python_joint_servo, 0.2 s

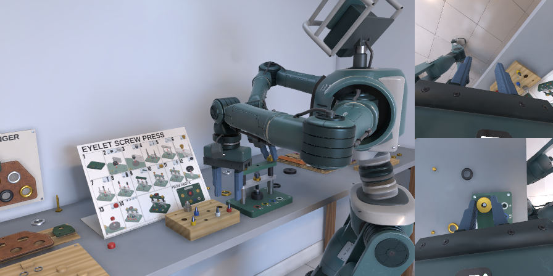R joints 104 24 -112 118 -72 95 26, 302 -142 165, -22 -43 -88, -89 45 1, 27. L joints 89 80 -85 125 -87 93 -60, 347 332 196, 0 -1 -100, 96 -27 1, 45. Torso joints 430. Base. Camera 134 1192 540, 28 -93 -22, -96 -29 -3
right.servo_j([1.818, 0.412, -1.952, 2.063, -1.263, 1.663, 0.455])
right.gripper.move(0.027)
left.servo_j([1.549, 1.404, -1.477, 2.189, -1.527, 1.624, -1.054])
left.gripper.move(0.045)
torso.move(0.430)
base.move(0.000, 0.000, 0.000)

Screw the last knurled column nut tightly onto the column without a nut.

right.servo_j([1.810, 0.440, -1.953, 2.031, -1.219, 1.648, 0.548])
right.gripper.move(0.000)
